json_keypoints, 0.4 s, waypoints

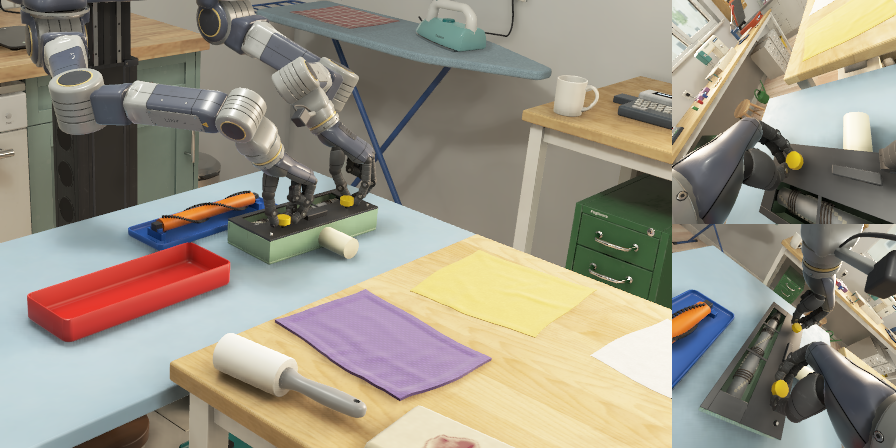R 621 -86 67, 0 1 -100, 7 100 1, 21, tips 15 25 125, 24 60 124, 6 62 124, -10 43 57, -21 42 52. L 618 80 69, 1 1 -100, -79 -61 -2, 3, tips 9 -41 122, 24 -61 126, 6 -56 124, -10 -42 57, -22 -41 52. Base. Camera 1862 -1255 768, -64 67 -38, 70 71 7
{"right": {"points": [621.1, -86.6, 186.9, 619.7, -106.5, 66.7, 622.6, -65.3, 67.0], "thumb": [15.2, 24.7, 124.6], "index": [23.6, 59.8, 124.3], "middle": [6.0, 62.3, 124.1], "ring": [-9.9, 42.6, 57.2], "little": [-21.4, 41.6, 51.7]}, "left": {"points": [616.6, 79.2, 188.6, 609.3, 73.3, 68.4, 627.1, 87.1, 68.8], "thumb": [9.1, -40.9, 122.0], "index": [24.3, -60.9, 126.0], "middle": [6.1, -55.9, 123.7], "ring": [-10.3, -42.3, 57.3], "little": [-21.9, -41.1, 52.0]}, "base": [0.0, 0.0, 0.000]}

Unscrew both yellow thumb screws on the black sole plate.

{"right": {"points": [620.4, -83.9, 186.2, 619.2, -96.7, 66.2, 620.9, -70.5, 66.3], "thumb": [15.4, 35.2, 122.4], "index": [23.5, 59.5, 124.2], "middle": [6.0, 62.5, 124.2], "ring": [-9.9, 42.1, 57.9], "little": [-21.2, 41.1, 52.2]}, "left": {"points": [617.2, 74.8, 182.5, 609.2, 69.4, 62.5, 625.3, 81.5, 62.5], "thumb": [15.6, -42.5, 122.1], "index": [23.0, -54.1, 124.1], "middle": [6.1, -55.3, 123.9], "ring": [-10.4, -42.4, 57.8], "little": [-21.1, -40.6, 52.4]}, "base": [0.0, -0.1, 0.000]}
